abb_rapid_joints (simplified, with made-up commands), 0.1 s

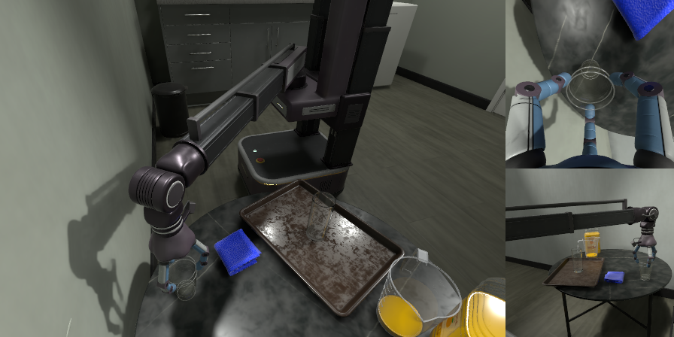R joints -52 255 260 0 -90 -67, 643 748 501, 0 0 -100, -49 87 0, 65, tips 0 -40 147, 35 21 146, -35 20 147. Torso joints 267. Camera 589 1114 1042, -24 -76 -60, -96 30 1
MoveAbsJ [-51.6,255.3,259.6,-0.1,-90.0,-67.4], v10, fine, tool0;
g_MoveTo 65.0;
Set_thumb [0.0,-39.9,146.9];
Set_index [35.4,20.9,146.3];
Set_middle [-34.9,20.5,147.0];
Set_torso [266.9];

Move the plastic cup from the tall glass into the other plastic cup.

g_MoveTo 63.0;
Set_thumb [0.0,-38.9,146.8];
Set_index [34.5,20.8,146.5];
Set_middle [-34.8,19.5,147.0];
